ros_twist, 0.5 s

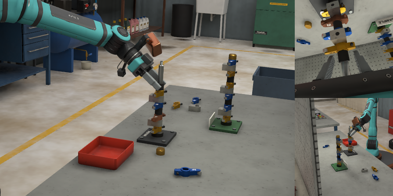R 407 533 203, 73 23 -64, -29 96 0, 52. Camera 1331 -882 615, -55 79 -26, 81 58 5

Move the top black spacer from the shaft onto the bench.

twist: {linear: {x: 0.001, y: 0.000, z: 0.000}, angular: {x: -0.01, y: 0.00, z: 0.00}}
gripper: {position: 0.000}
